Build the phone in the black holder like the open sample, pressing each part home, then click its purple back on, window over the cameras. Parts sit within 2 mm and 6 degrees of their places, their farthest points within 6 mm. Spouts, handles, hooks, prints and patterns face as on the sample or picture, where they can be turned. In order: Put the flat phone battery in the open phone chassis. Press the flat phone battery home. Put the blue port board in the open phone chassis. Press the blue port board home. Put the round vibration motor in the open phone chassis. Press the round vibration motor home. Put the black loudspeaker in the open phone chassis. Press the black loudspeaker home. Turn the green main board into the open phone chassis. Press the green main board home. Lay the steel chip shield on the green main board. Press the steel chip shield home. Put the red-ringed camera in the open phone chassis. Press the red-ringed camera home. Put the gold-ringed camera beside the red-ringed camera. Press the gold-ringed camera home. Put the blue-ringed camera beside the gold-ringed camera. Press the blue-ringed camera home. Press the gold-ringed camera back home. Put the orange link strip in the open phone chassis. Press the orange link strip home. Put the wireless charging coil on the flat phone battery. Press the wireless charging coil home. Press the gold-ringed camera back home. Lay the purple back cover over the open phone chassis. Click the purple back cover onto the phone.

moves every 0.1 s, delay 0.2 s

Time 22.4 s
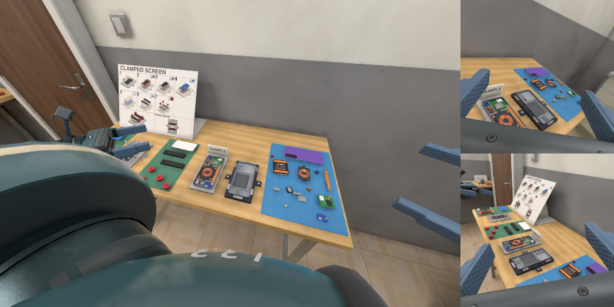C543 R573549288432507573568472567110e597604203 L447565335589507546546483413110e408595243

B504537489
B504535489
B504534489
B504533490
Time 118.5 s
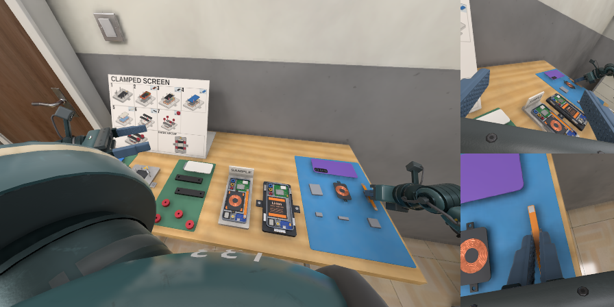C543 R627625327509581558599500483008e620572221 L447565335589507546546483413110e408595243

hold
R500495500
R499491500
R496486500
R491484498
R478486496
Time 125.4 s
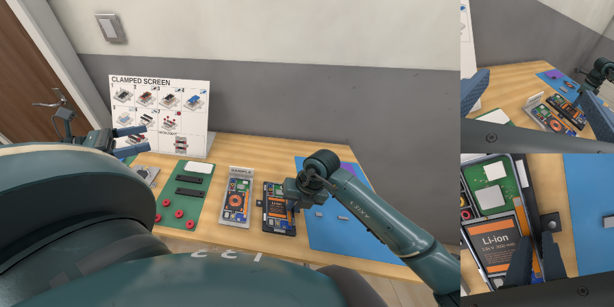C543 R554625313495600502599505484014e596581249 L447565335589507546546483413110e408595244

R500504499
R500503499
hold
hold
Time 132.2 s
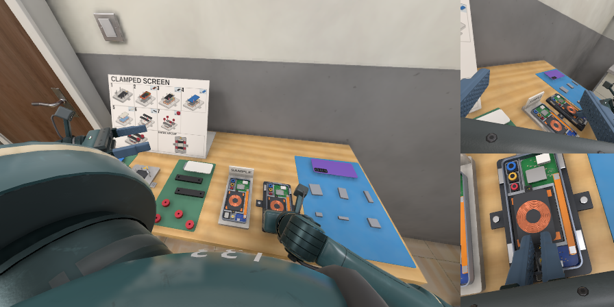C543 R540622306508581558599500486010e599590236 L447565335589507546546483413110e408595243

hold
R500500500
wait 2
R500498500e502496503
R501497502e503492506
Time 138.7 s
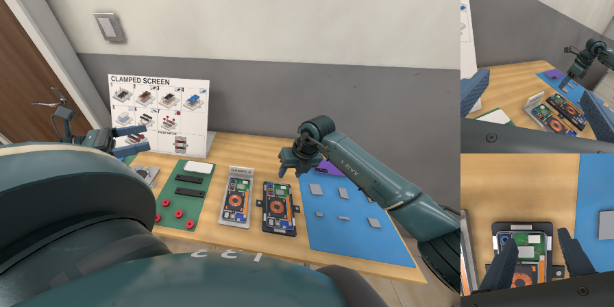C543 R558612339496598519599501512058e593567260 L447565335589507546546483413110e407595243

R520500508506492501500
R510500504504495500500
hold
R501500501
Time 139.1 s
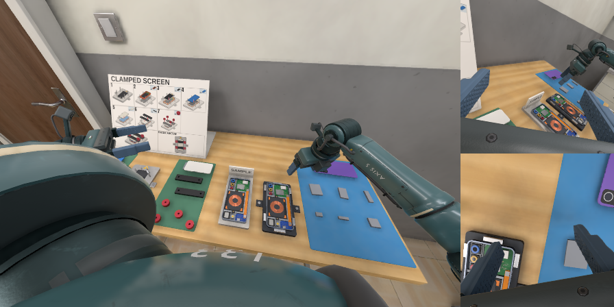C543 R568611343492596529597500526086e598567257 L447565335589507546546483413110e407595243

hold
hold
B500500501
B500500508
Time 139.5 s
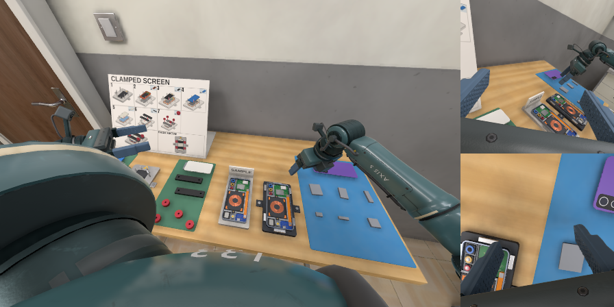C543 R568611343492595529596500527086e598567257 L447565335589507546546483413110e407595243

B500500520
R499500500 B501499535
B501498549
B502498560
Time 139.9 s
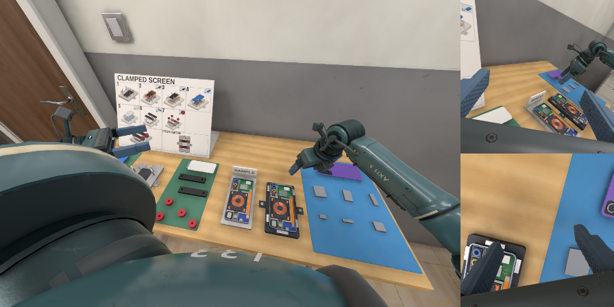C543 R568611343492595529596500527086e598567257 L447565335589507546546483413110e407595244

B502498569
B502499573
B501499575
B501498574
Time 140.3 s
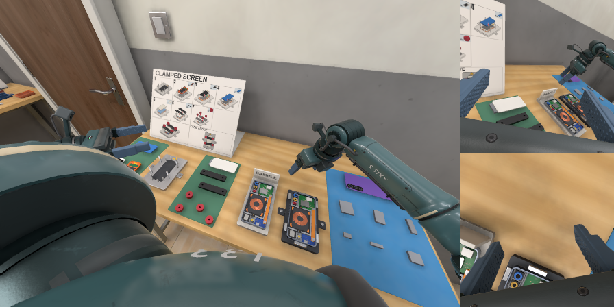C543 R568611343492595529596500527086e598567257 L447565335589507546546483413110e407595243

B501498567
B501498560
B501499549
B501499535
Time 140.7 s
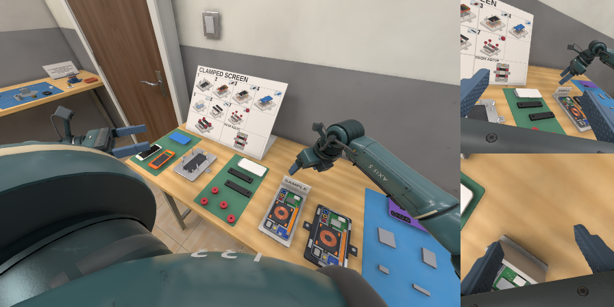C543 R568611343492595529596500527086e598567257 L447565335589507546546483413110e407595243

B501500520
hold
hold
hold
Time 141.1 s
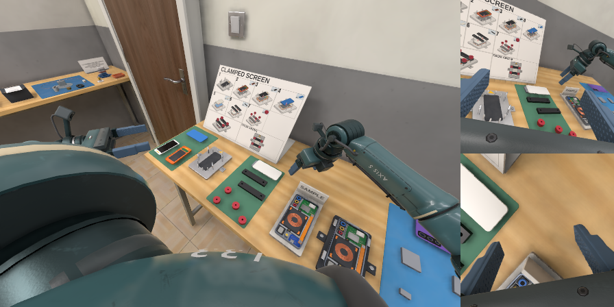C543 R568611343492595529596500527086e598567257 L447565335589507546546483413110e407595243

hold
hold
R503500498500499500508
R509501495499498500500
R520502488498497499500
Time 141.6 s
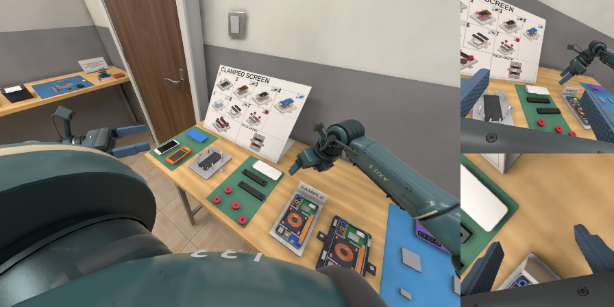C543 R568611343492595529596500527086e598567256 L447565335589507546546483413110e407595243

R531504482497495499500
R540505477497493499500
R543505475496492499500
R545505474496491499500
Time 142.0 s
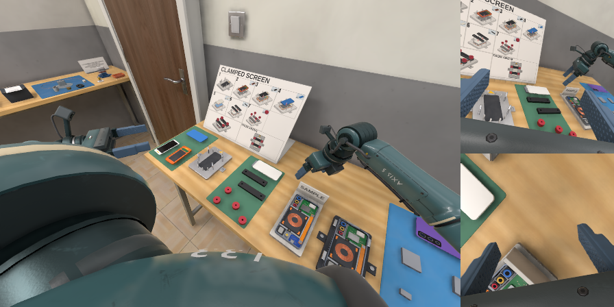C543 R578612337492596526595500532094e605567250 L447565335589507546546483413110e408595243

R545506474496491498500
R545506474496492498500
R544505474496492498500
R545505474496492498500
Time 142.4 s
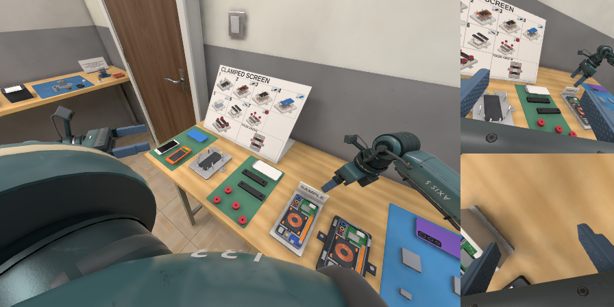C543 R597615326491598520590500544094e614566240 L447565335589507546546483413110e407595244

R545505474496492498500
R544505474496492497500
R544505474496492497500
R545505474496492497500
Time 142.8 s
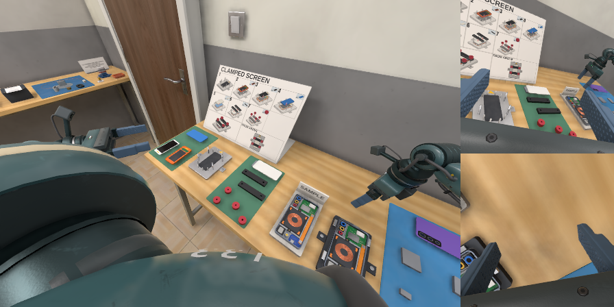C543 R615617315491599513584500554094e619564232 L447565335589507546546483413110e407595244

R545505474496492498500
R544505474497492498500
R545505474497492497500
R545506474497491496500
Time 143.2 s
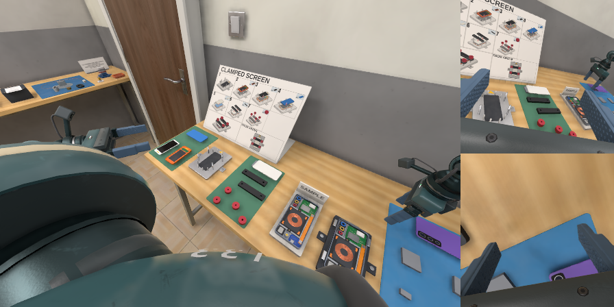C543 R634619304494600507577501564094e623562226 L447565335589507546546483413110e407595243

R544506474497491497500
R542505475497492497500
R536504479497494497500
R525503486498496498500
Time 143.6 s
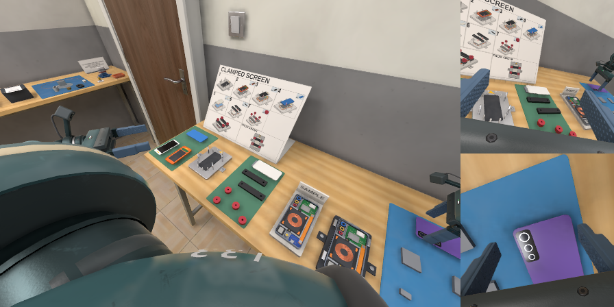C543 R653621293497600502568500573094e624560223 L447565335589507546546483413110e407595243

R513501493499497499500
R505500497
hold
hold
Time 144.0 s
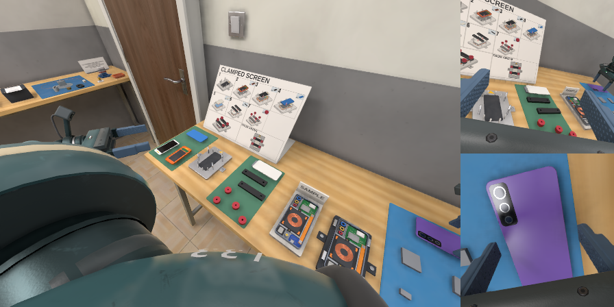C543 R662622288499600500564500577094e624559224 L447565335589507546546483413110e407595243

hold
R501505498500501500496
R502509495
R502510495500501500496
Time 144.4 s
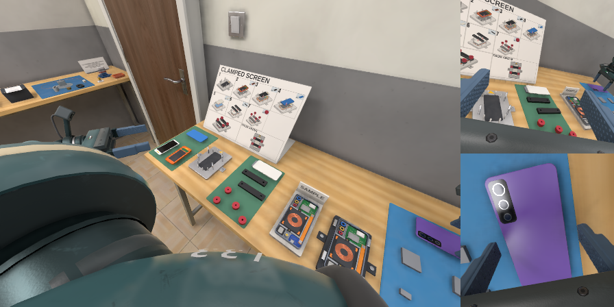C543 R662622288500600500564500577094e624559224 L447565335589507546546483413110e407595243

R501508497500501499500
R500506499
R500504500
R500502500
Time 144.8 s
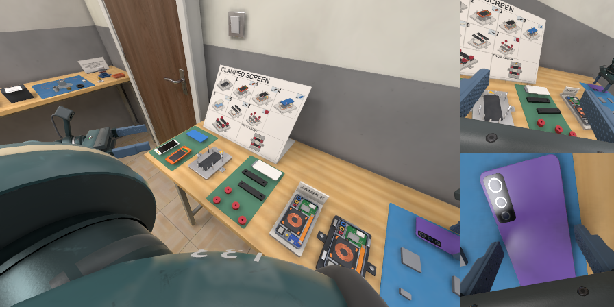C543 R663626286500600500565500576086e624560222 L447565335589507546546483413110e407595243

hold
R500500500500500501496
hold
R500500500500500500500
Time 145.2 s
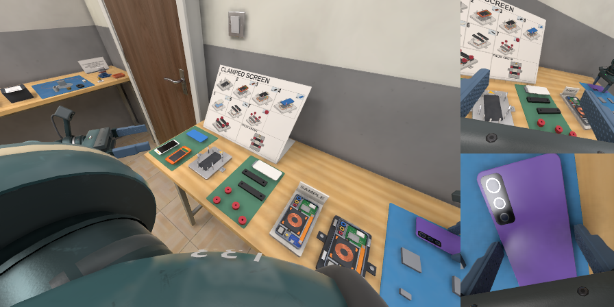C543 R663627286500600500565500576086e624561223 L447565335589507546546483413110e407595244

hold
hold
R500500500500500500496
hold
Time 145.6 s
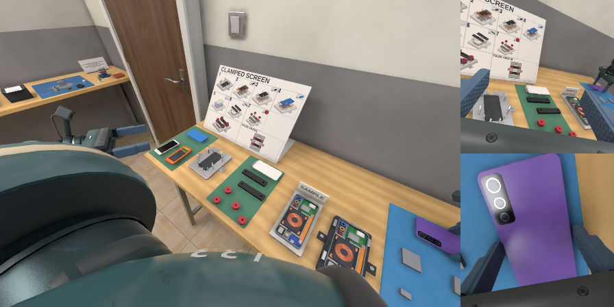C543 R663627286500600500565500576082e624561223 L447565335589507546546483413110e407595244

R500500500500500500496
hold
R500500500500500500496
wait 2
R500496500
R500491500
R498485500500502500500
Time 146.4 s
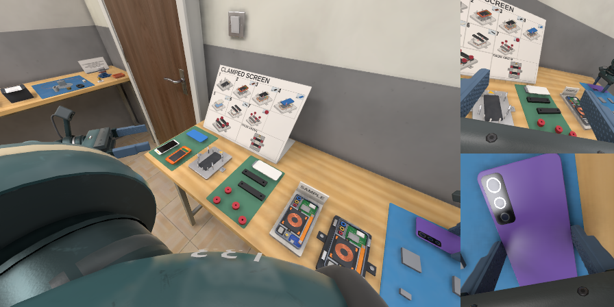C543 R663627286500600500565500576079e624561223 L447565335589507546546483413110e407595243

R494482500500504500500
R485484500500508500500
R476489500500513500500
R469495499500517500500
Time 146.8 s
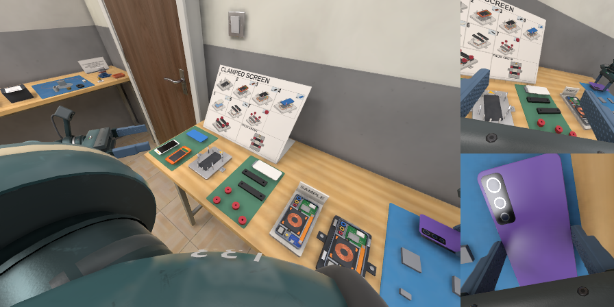C543 R661621286500600500568500573079e626558220 L447565335589507546546483413110e407595243

R466499499500518500500
R465501499500519500500
R465500500500519501500e499508491
R465500500500519501500
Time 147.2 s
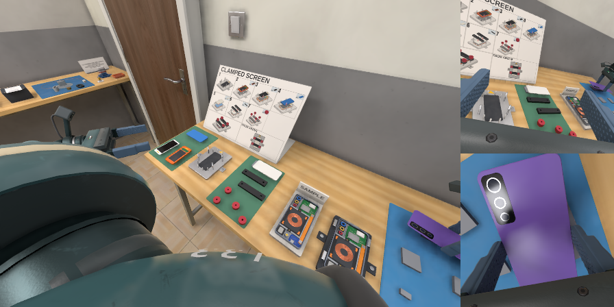C543 R648619286501600500584500555079e627560213 L447565335589507546546483413110e407595244

R466500499500519500500
R466500498500519500500
R465500499500520500500
R465500499500520500500
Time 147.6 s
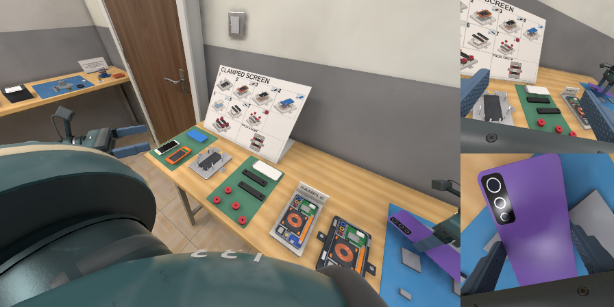C543 R633619285501600500595500530079e626563211 L447565335589507546546483413110e408595243

R466500499500519501500
R465500499500519501500
R466500499500519500500
R465500498500519500500
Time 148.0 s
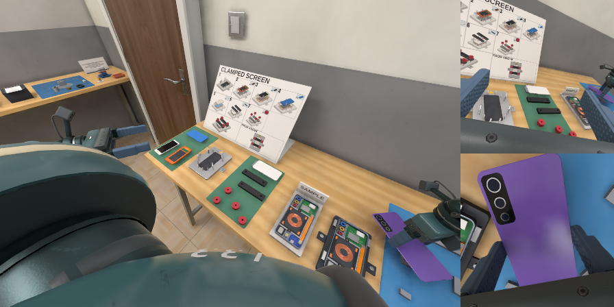C543 R619619285500600500600500502079e626565211 L447565335589507546546483413110e408595243

R466500498500519501500
R465500498500519501500
R465502498500519500500
R465504498500519500500
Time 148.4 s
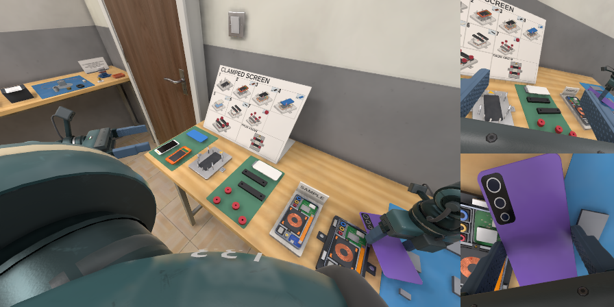C543 R604619284500600500597500474079e624569213 L447565335589507546546483413110e408595243

R466506498500519500500
R468507498500518501500
R472507498500516501500
R480505498500511500500
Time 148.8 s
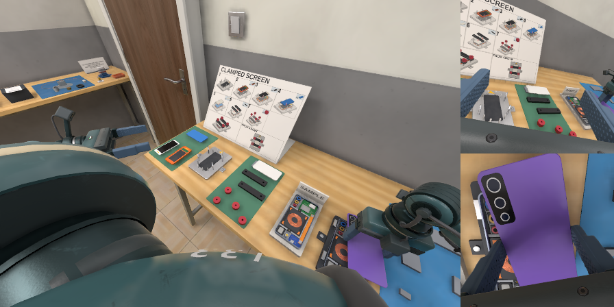C543 R589621283500600500586500449079e621574216 L447565335589507546546483413110e408595243

R489502499500506500500
R496501500
hold
hold
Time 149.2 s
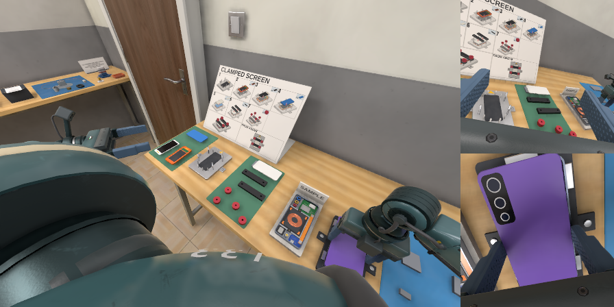C543 R582622282500600500578500438079e619577218 L447565335589507546546483413110e408595243

hold
R502501499500501500500
R503502497
R503503498
R502502499500500500510
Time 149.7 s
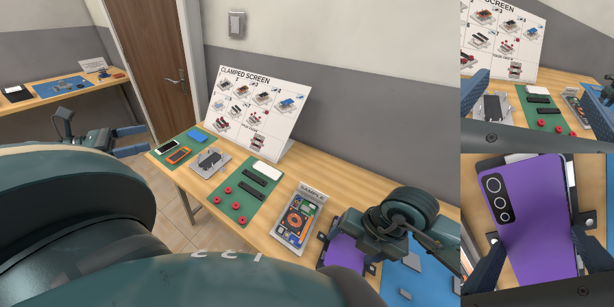C543 R582623282499600499578500437079e619577217 L447565335589507546546483413110e408595243

R501502500500500500504
R500501500
hold
hold
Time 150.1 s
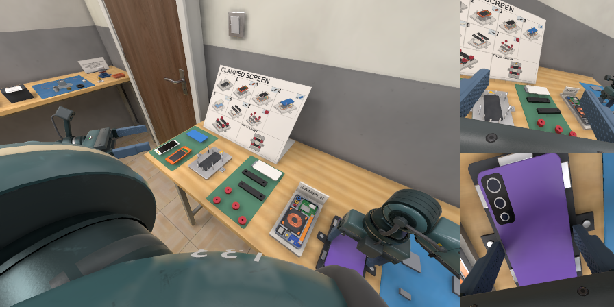C543 R583624282499600499578500437083e619577217 L447565335589507546546483413110e408595243

hold
R500497500
R500495500500500500496
R500496500
R500498500500500500496
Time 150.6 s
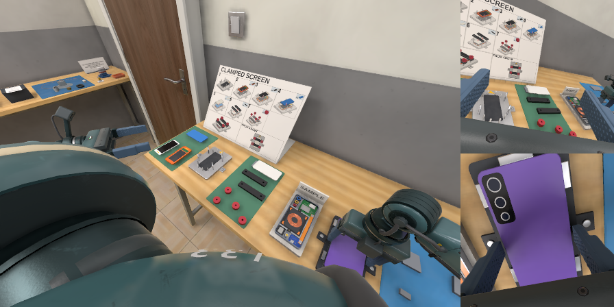C543 R583623282499600500578500437079e619576217 L447565335589507546546483413110e408595243

hold
R500500500500500500496
hold
R500501500499500500496
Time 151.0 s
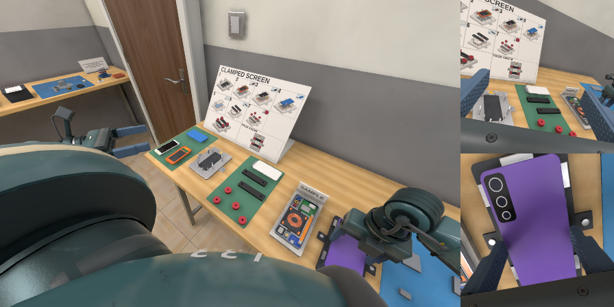C543 R583622282499600500578500437071e619576217 L447565335589507546546483413110e408595243

hold
R500500500500500500496
hold
R500500500500500500496
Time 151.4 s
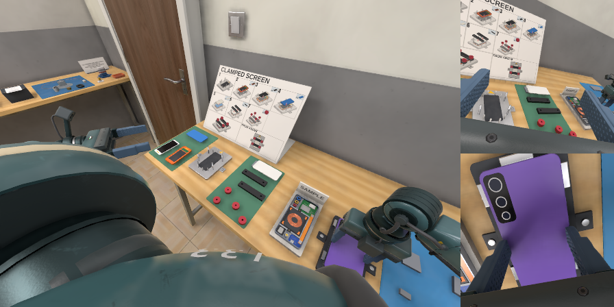C543 R583622282499600499578500437063e619576217 L447565335589507546546483413110e408595243

hold
R500500500500500500496
hold
R500500500500500500496
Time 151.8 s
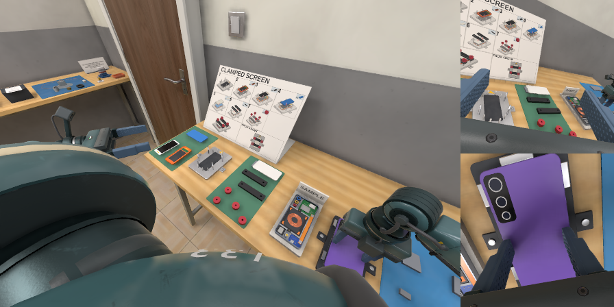C543 R583622282499600499578500437055e619576217 L447565335589507546546483413110e408595243

hold
R500500500500500500496
hold
hold
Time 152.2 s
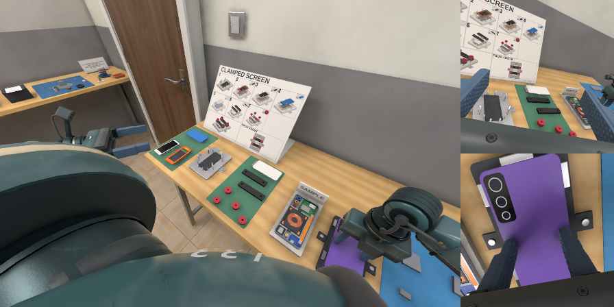C543 R583622282499600499578500437047e619576217 L447565335589507546546483413110e408595243

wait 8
R500502500
R500504500
R499508499
R499511498
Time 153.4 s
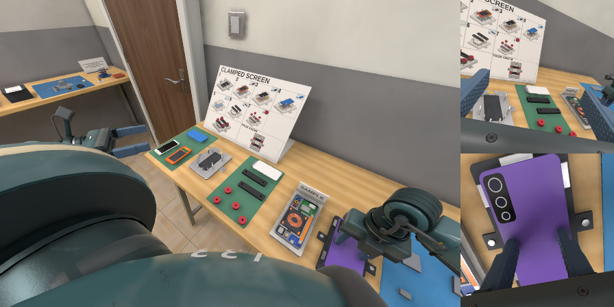C543 R583623282499600499578500437047e619577217 L447565335589507546546483413110e408595243

R499515497
R499519496
hold
R499520496
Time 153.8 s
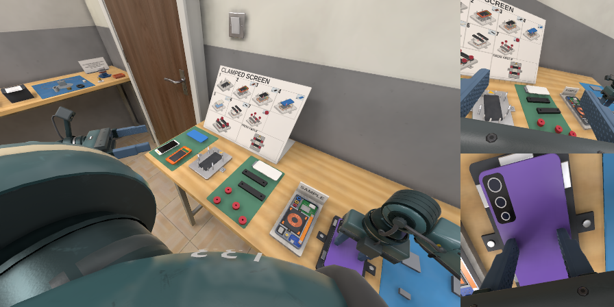C543 R583624282500600501578500437047e619577217 L447565335589507546546483413110e408595244

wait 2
R500509498
R500499500499500501538
R501495500500500500500
R501491501503500498500
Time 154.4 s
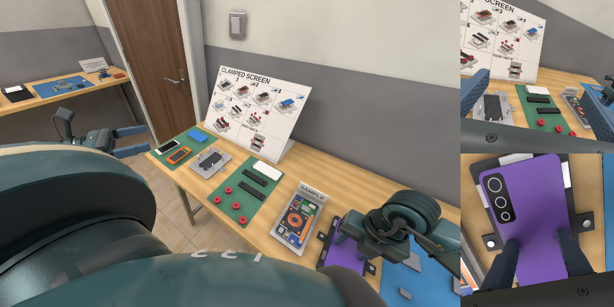C543 R583623282500600500578500437047e619577217 L447565335589507546546483413110e408595244

R502483502506500495500
R503475504510500492500
R503469505512500490500
R504466505513500489500
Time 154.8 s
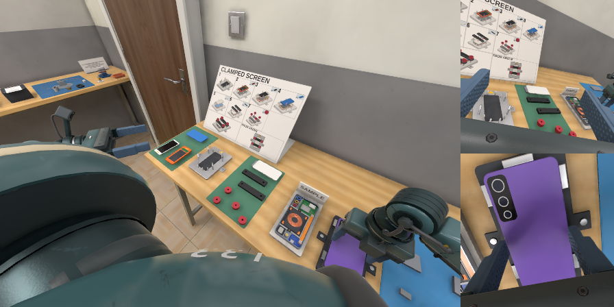C543 R584618282504600505578500437081e620574216 L447565335589507546546483413110e407595243

R504467505514500488500
R504472505514500489500
R504481505513500489500
R504489505512500489500e504492499
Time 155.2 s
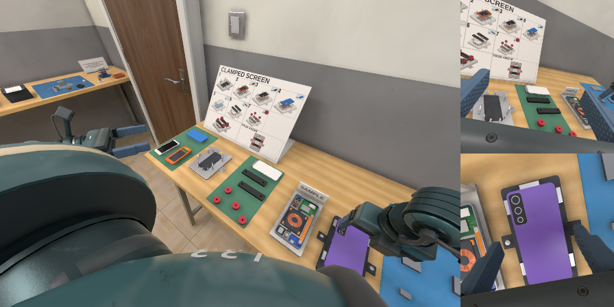C543 R585604285520595525578500437085e622570217 L447565335589507546546483413110e408595243

R502495503508500493500e504493499
hold
hold
hold
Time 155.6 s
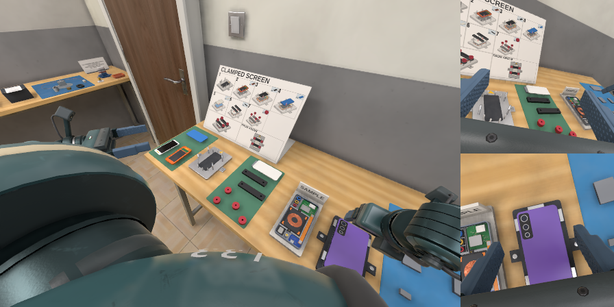C543 R586600286531587538578499437085e624568216 L447565335589507546546483413110e407595244

hold
hold
hold
hold
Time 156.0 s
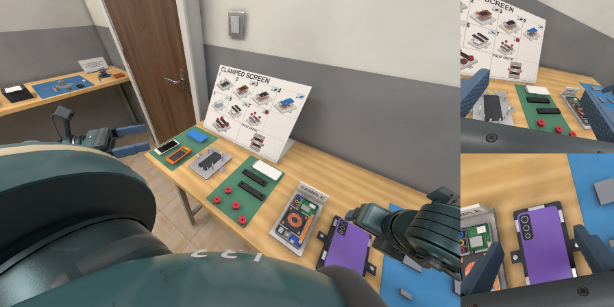C543 R586600286531587538578500437085e624568216 L447565335589507546546483413110e407595244

hold
hold
hold
hold
